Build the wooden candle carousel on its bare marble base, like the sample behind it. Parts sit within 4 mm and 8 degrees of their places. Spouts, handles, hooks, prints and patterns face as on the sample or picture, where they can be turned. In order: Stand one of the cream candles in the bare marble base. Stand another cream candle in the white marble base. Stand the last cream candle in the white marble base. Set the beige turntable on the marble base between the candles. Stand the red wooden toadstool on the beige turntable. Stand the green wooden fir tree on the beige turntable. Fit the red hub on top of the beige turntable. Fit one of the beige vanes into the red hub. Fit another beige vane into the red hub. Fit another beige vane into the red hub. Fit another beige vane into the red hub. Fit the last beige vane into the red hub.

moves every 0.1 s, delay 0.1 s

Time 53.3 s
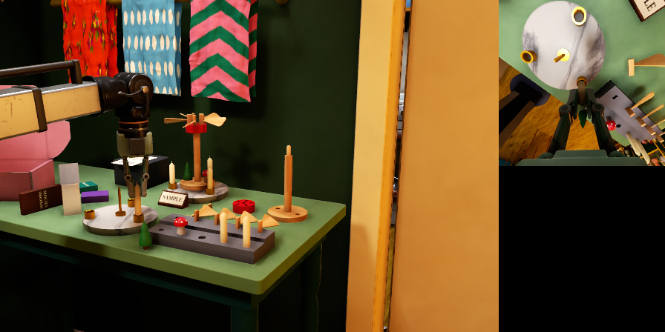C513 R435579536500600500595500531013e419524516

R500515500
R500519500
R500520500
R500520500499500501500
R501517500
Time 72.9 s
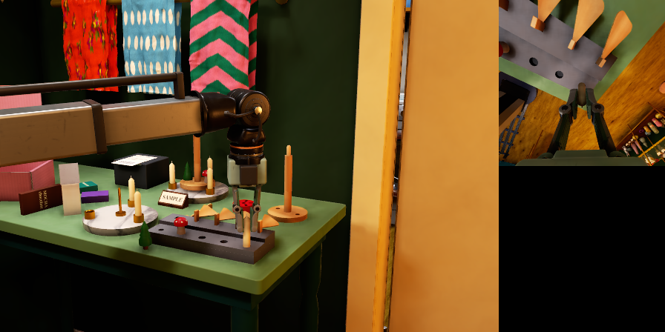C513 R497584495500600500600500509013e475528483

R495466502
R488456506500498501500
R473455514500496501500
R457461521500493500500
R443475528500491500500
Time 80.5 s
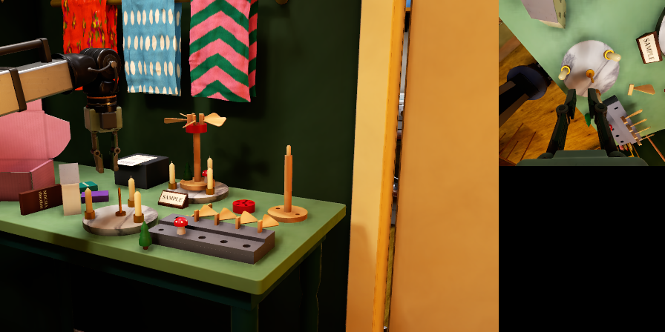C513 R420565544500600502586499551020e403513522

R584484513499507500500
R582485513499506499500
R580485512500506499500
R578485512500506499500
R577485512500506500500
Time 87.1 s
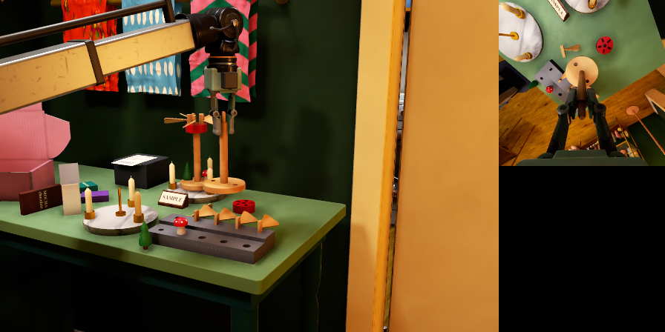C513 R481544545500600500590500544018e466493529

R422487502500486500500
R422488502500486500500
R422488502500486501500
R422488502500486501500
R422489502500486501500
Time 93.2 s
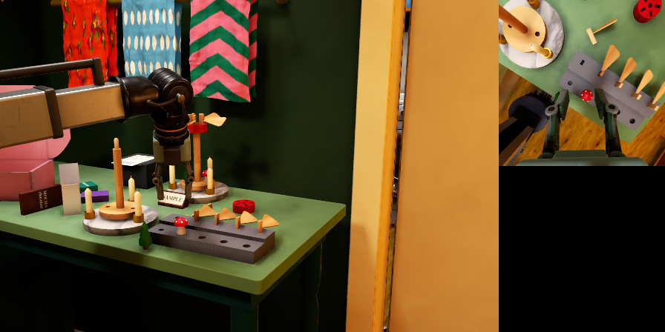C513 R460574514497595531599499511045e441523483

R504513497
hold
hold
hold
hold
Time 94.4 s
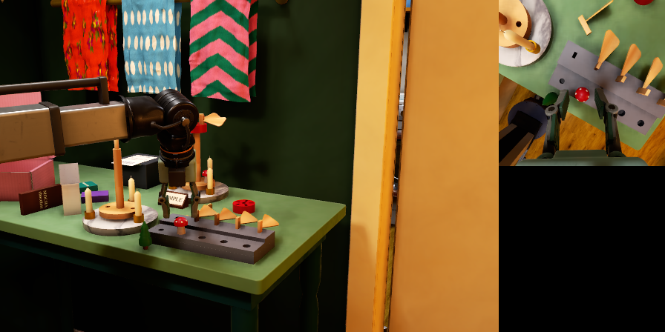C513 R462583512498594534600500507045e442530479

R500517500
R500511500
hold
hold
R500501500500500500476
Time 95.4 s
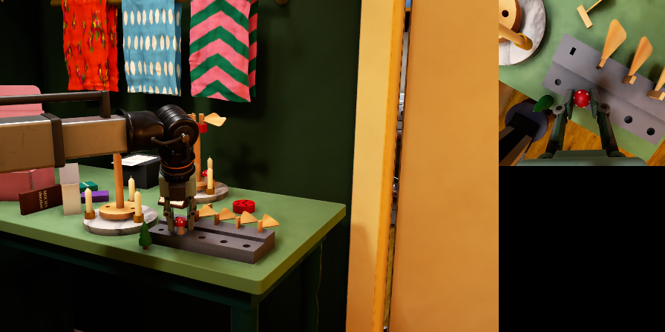C513 R462589512498594534600500507027e442536479

hold
R500500500500500500490
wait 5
R500491500
R498482502500499500500
R490470510499491500500
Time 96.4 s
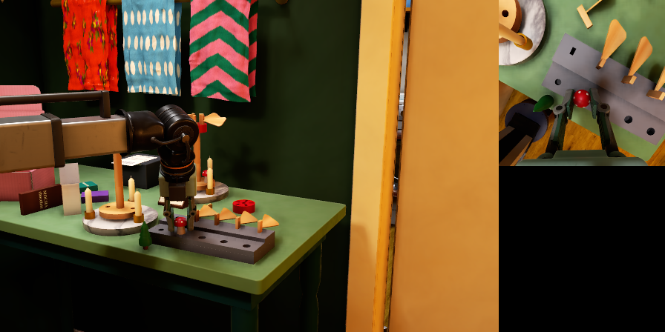C513 R462589512498594534600500507027e442536479

R480462520498482499500
R469461532497471499500
R461463540496464499500
R456467545497459500500
R454469547498457501500
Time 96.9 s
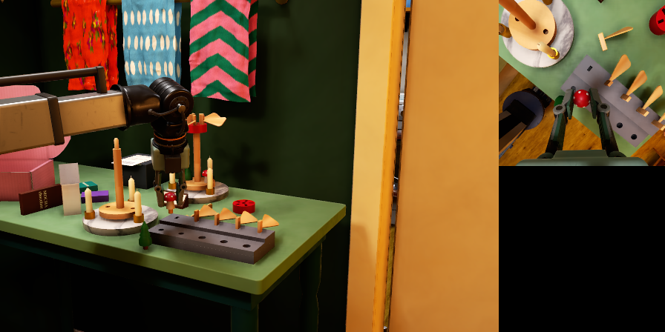C513 R455576520491595530595499530027e440524488

R454473547500456502500
R454479546502457502500
R456498544503460503500
R461518539503464503500
R472535528502474503500
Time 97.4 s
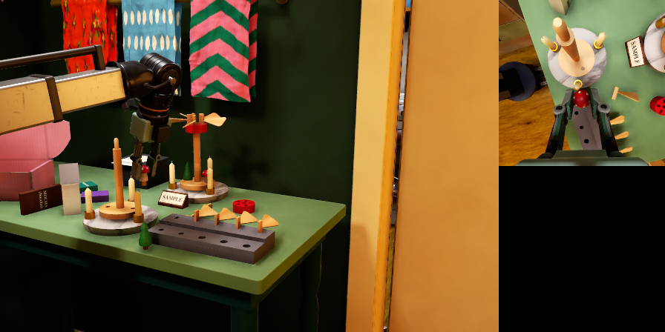C513 R437567538476595520564500577027e434516509

R483542517502484502500
R492537507
R497528503
R499516501
R500508500
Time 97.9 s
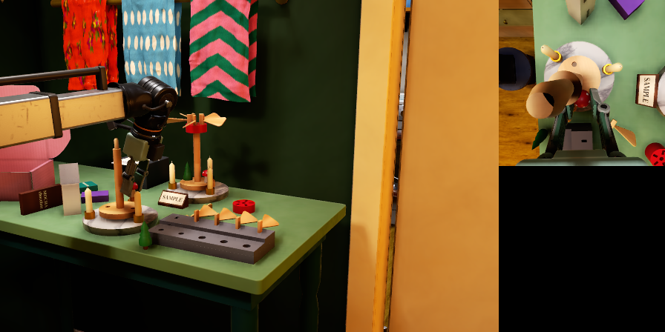C513 R430580545469594515544500590027e431528518

hold
hold
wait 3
R500501500499500500500
R501503501
R501505501
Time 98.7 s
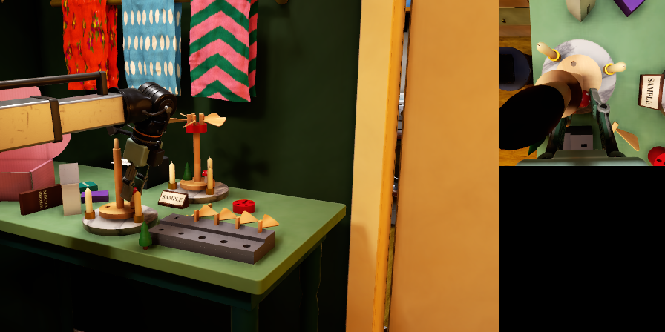C513 R430582545469594515544500590027e431530518

R501506501499500500500
R501506500
R500507500
R500507500
R500508500
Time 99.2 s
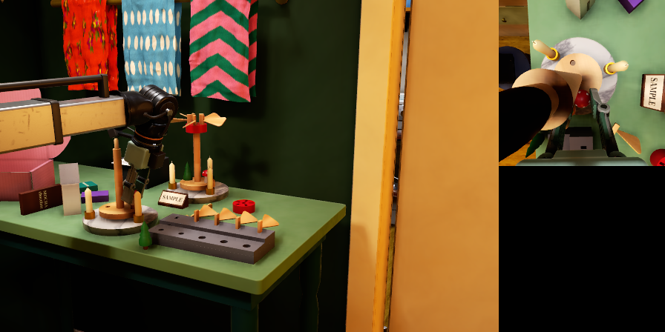C513 R430584546469594514544501590027e431531519

R500508500
R500509500
R500509500
R500509499
R501510500
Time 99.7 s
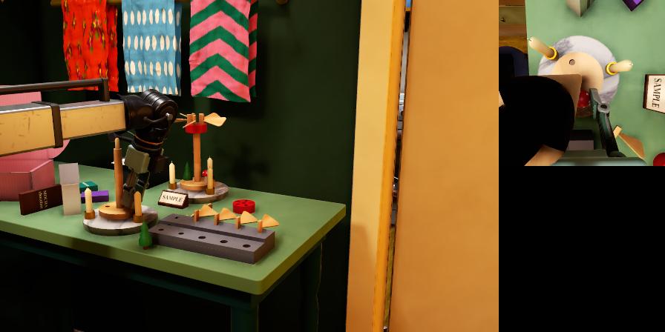C513 R430586546469594515544501590027e431533519

hold
R501509500
R501506500
R501504500
R501501500
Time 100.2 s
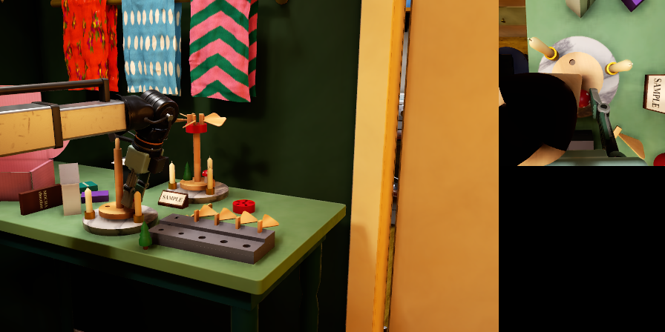C513 R430586546468594515544500590027e432534519

hold
R501500500
hold
hold
R500500500500500500510
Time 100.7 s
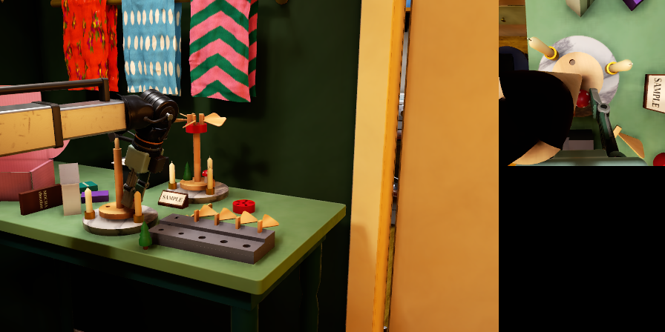C513 R430586546469594514544501590027e431533519

R500501500500500500508
hold
R500500500
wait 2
R500490500
R500479500
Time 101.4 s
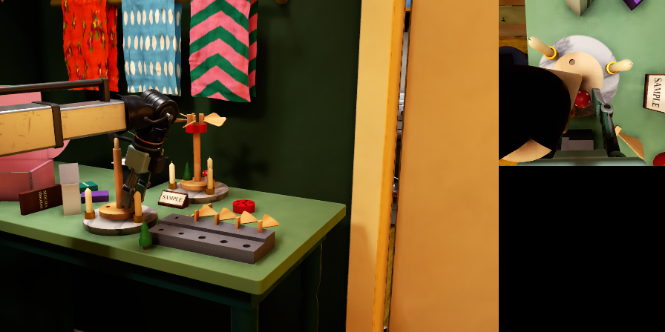C513 R430586546469594514544501590035e431533519

R500464500
R501456498499503500500
R505461488497515498500
R509472476495529496500
R512485466494540495500
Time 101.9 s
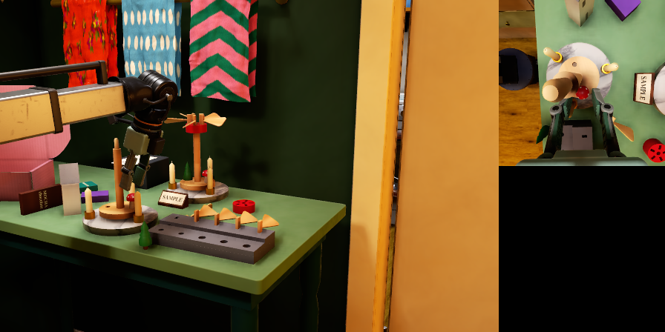C513 R431574545470594515547501588035e431523518

R514494462495546495508
R515500461496548495500
R515503462497548495500
R515504463499547496500
R514504464501545497500
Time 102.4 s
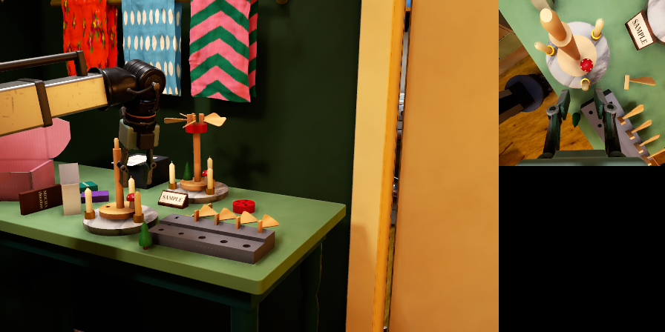C513 R436571531486597521588502548043e426519502

R514505465502544497500
R513506466504543498500
R513508466505542498500
R513509466506541499500
R511512470506537499500
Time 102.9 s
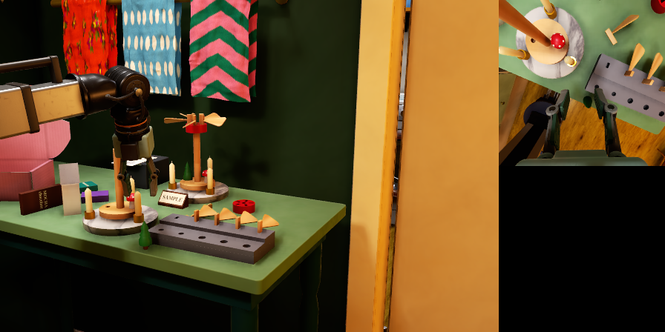C513 R441573518504596527600498492043e420521486

R509514475506530500500
R506516484505521500500
R504515490
R502511495
R501506498
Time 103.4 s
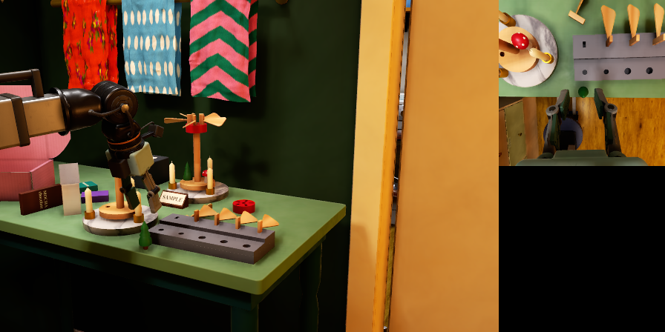C513 R444578509515594530589500455043e416527476

hold
hold
hold
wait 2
R500511500
R500522500
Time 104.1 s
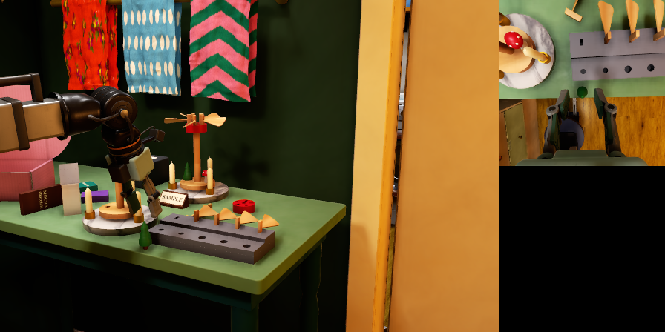C513 R444580508516594530589500454043e416528476

R500535500
R500541500
R500537500
R500529500
R499517500
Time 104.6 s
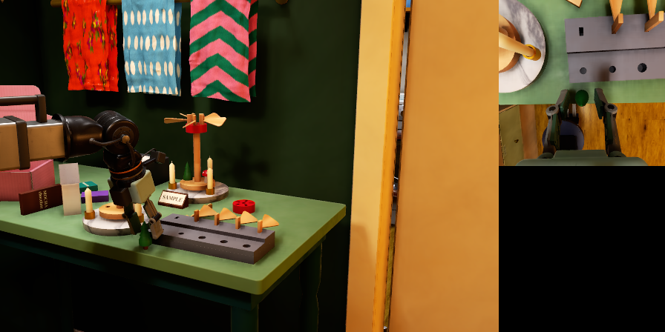C513 R444593508516594530589500454043e416537476

hold
hold
R500501500500501500475
hold
hold
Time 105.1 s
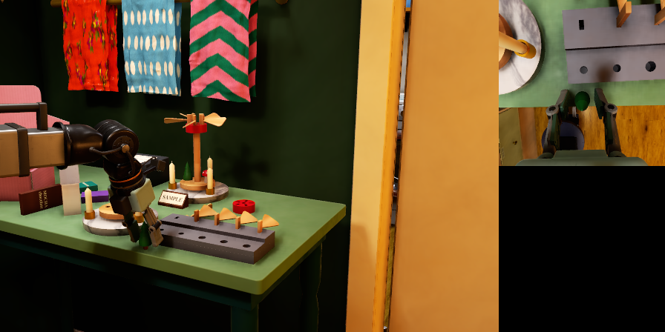C513 R444596508516594530589500454042e416541476

hold
hold
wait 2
R500500500500500500490
hold
hold
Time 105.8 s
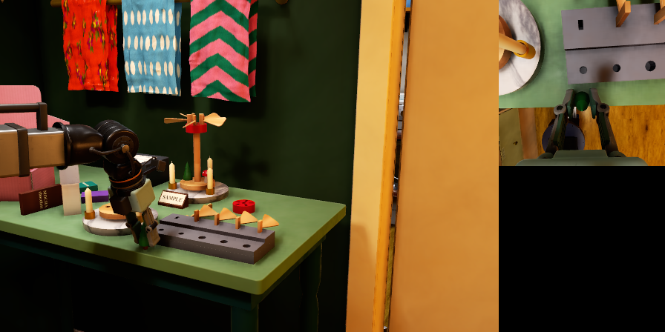C513 R444596508516594530588500453025e416541476

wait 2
R500489500
R500477500
R498459503500502500500
R495446506500504500500
R490436514499510501500
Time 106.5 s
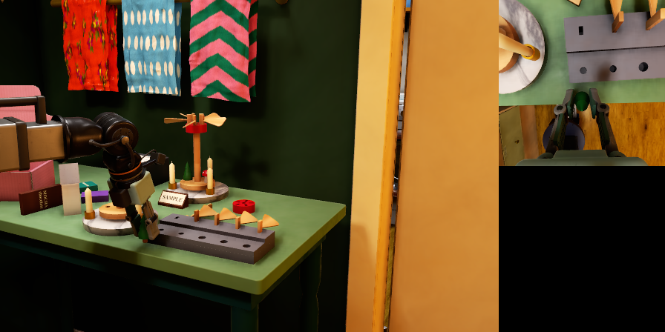C513 R444590508516594530588500453025e416537476

R484433522499516501500
R477436532498523502500
R471441539498528502500
R467446545498532502500
R465449548499535501500
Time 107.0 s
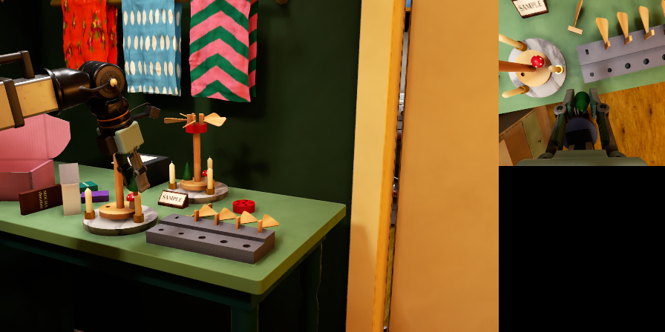C513 R438566517520595524576500435025e409516486

R464451550499536500500
R463452550500536499500
R462455551501537498500
R462464551502537497500
R467493545502533497500
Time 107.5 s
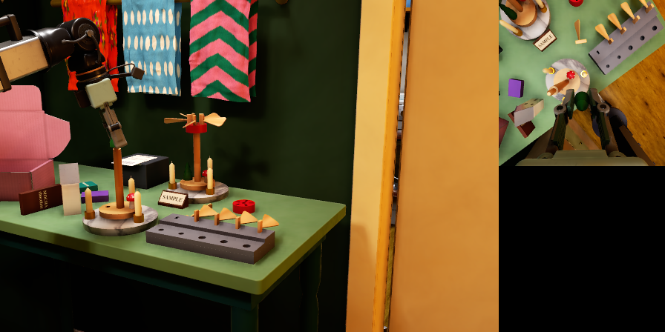C513 R425547536529595511539499408025e395500509

R474524536501526497500
R484553522501517498500
R492569511
R497575504
R499576501
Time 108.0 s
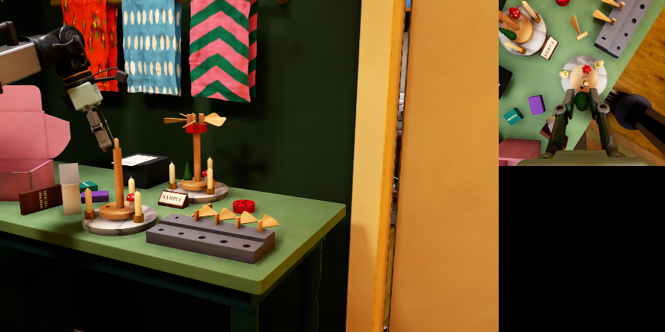C513 R416555549535594502507500400025e385507526

R499569500
R499559500
R500543499
R500529500
R500516500
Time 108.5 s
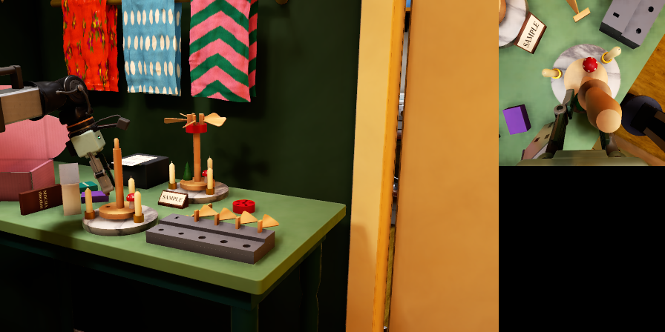C513 R415580549535594502506500400025e385528526

hold
hold
hold
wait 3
R500501499
R499503499499500501500
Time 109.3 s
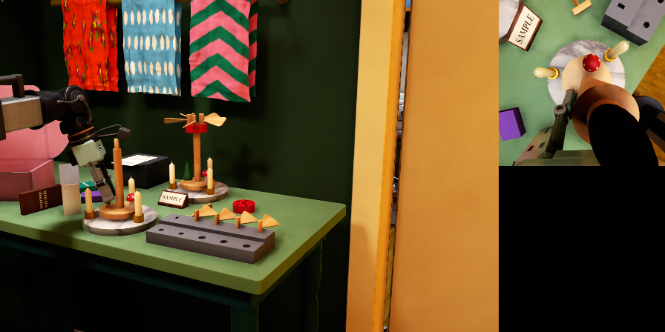C513 R415584549534594502506500400025e385532525

R499505499
R499506499
R500507500
R500507500
R500507500
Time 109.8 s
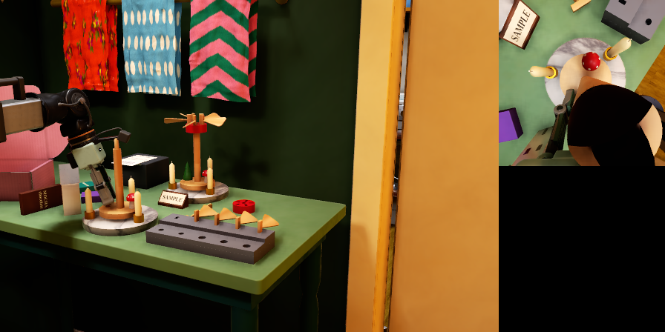C513 R415586549534594501506499400025e385533526

R500507500
R500508500
R500508500
R500509500
R500510500
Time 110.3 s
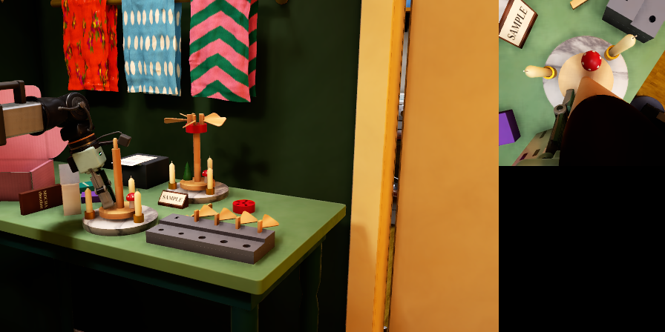C513 R415588549534594502506499400025e385535526

R500511500
hold
R500510500
R500507500
R500505500
R500502500
R500501500
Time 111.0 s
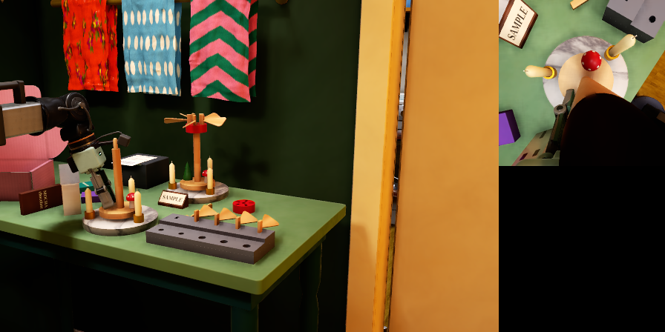C513 R415588549534594502506499400025e385535526

hold
hold
R500501500500500500510
R500501500500500500507
hold
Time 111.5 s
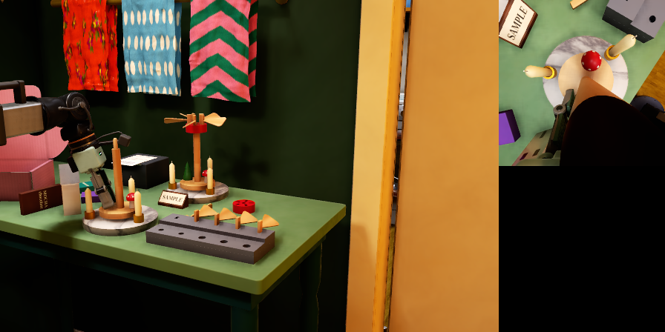C513 R415588549534594501506499400033e385535526

hold
R500501500
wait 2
R500492500
R500480500
R500462500
R500447500
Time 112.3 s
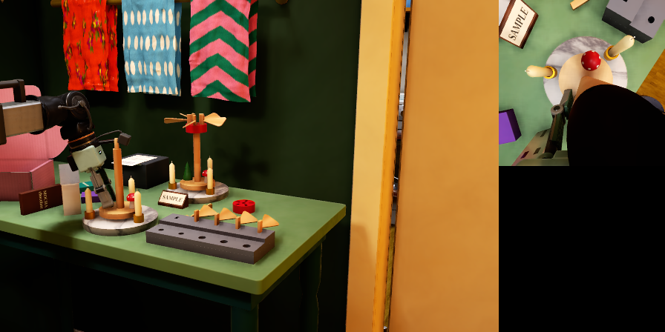C513 R415587549534594501506499400032e385533525

R500436500
R500430500
R501427500
R501426500499500500540
R505426501500501500540
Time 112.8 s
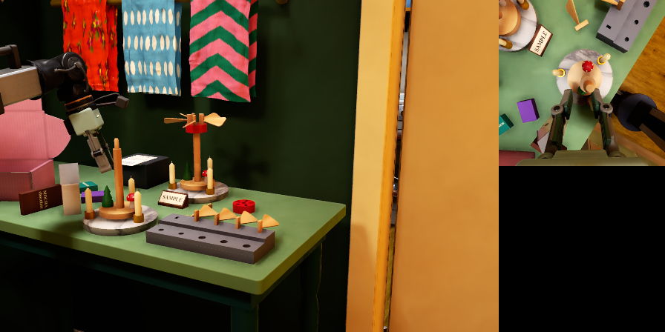C513 R415563549534594502506500400032e385514526

R511430502500502501540
R527449507500503503540
R544473512501504505526
R556502515501505507500
R561522517501506508500
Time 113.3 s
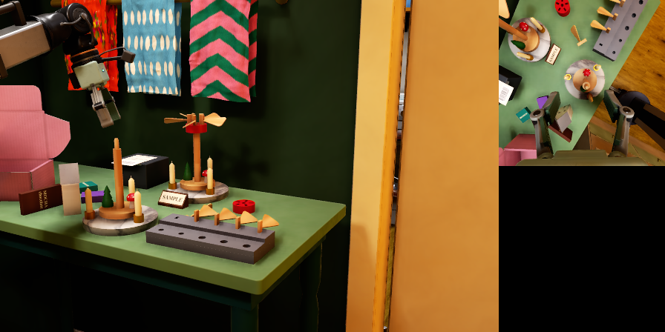C513 R421540550531595501504500400074e392493529

R561534517501506508500
R561540517501507507500
R561541516501507507500
R560541516501507507500
R560541516501506507500
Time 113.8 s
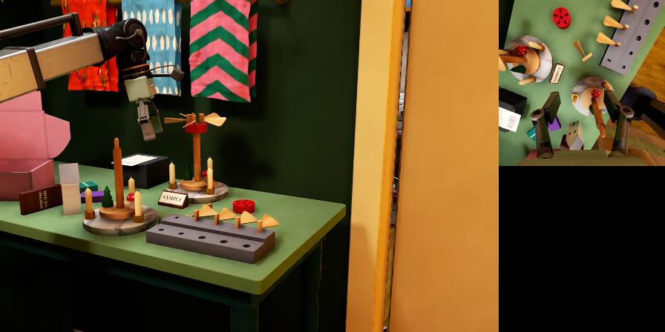C513 R445551557522598500495501400074e418501536

R560541517501506507500
R560542516501506507500
R560542517501506507500
R560542516501506507500
R560542516501506507500
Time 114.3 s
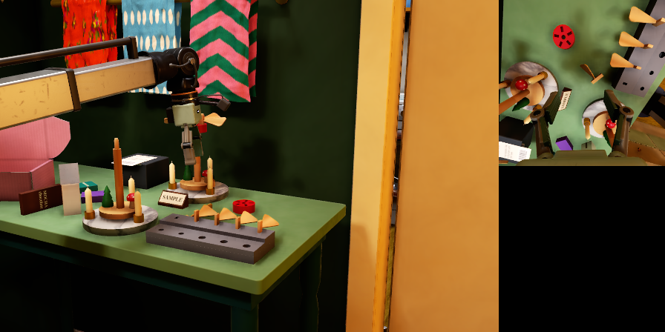C513 R468567563512599500487502401074e445513544

R559543516500506507500
R556544515500506507500
R547541513500505506500
R536538510500504505500
R522529506
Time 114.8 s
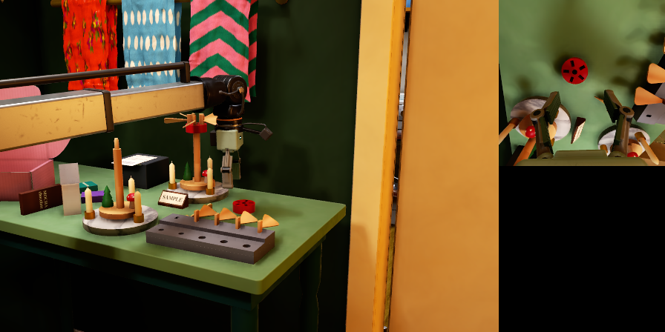C513 R490584568502600500479500402074e471528551

R511522503
R504513501
hold
hold
hold
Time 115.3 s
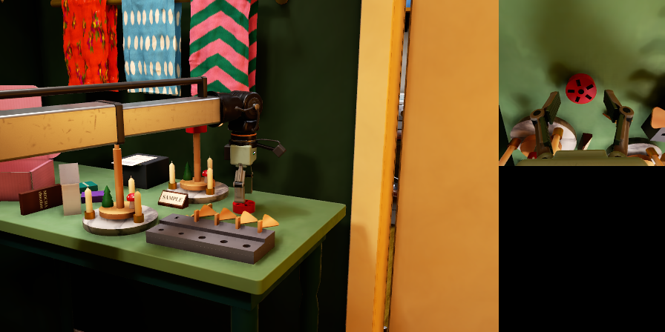C513 R495592570500600500477500403074e478535552

hold
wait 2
R501508501
R501515501
R501519501
R501518501
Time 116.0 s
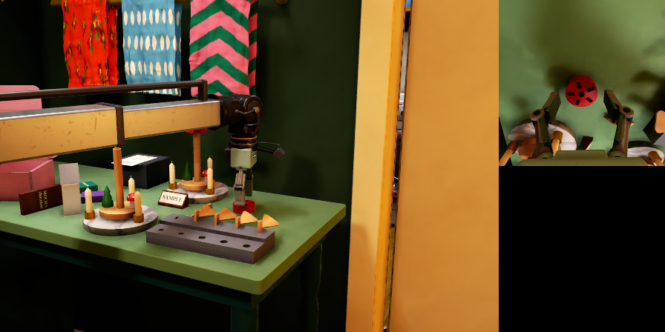C513 R495594570500600500477500403074e478537552

R500512500
hold
R500503500
R500501500500501499476
hold
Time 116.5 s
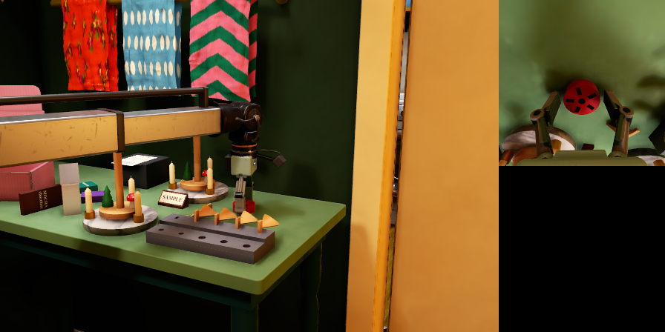C513 R496598570500600500477500403074e478541553

hold
R500500500500500500500
hold
hold
R500491500
R498482500500500500490
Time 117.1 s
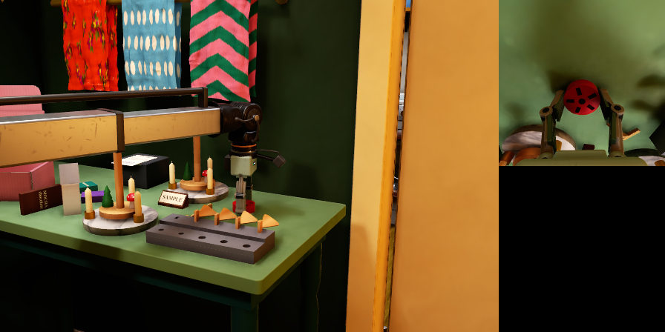C513 R496598570500600500476500403057e478541553

R487469496500501500500
R473460491500502500500
R459455486500503500500
R450455484500503500500
R445455482500503500500
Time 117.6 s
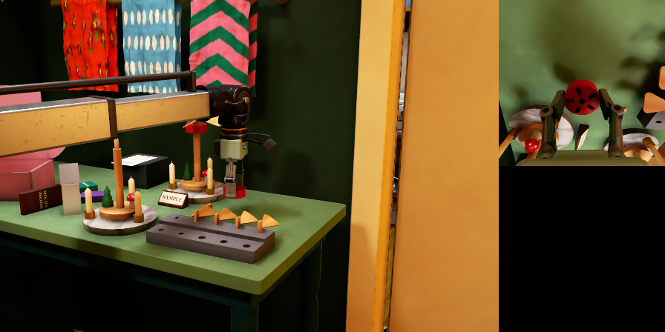C513 R488586568501600500474500403056e472531550

R443457482500503500500
R442457481500504500500
R442458481500504501500
R443457482500504501500
R443458481500504501500
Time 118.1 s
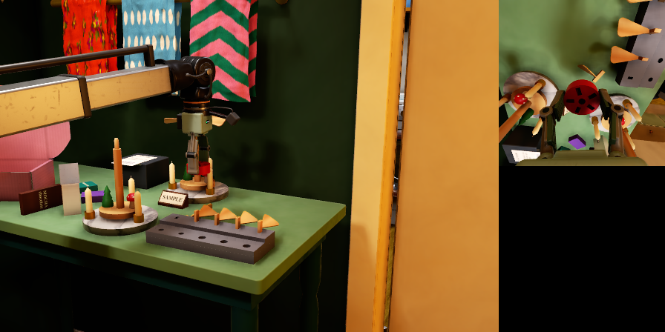C513 R466569561501600500470500405056e451516543

R443457482
R443458482500504500500
R443457481
R443458481500504500500
R442460481500504500500
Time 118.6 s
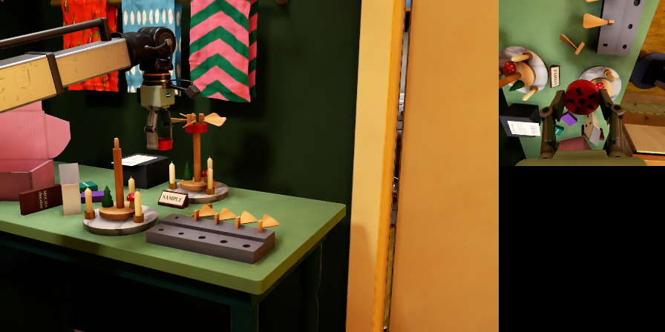C513 R444553554501600500465500406056e430502536

R443464481500504501500
R450478484500503501500
R461493487500502501500
R475506492
R487511496
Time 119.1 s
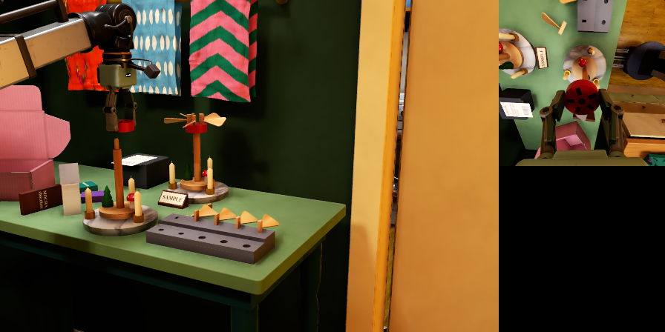C513 R425542548500600501462501408056e412493528

R495510499
hold
hold
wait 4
R500501499
R500502499499501499500
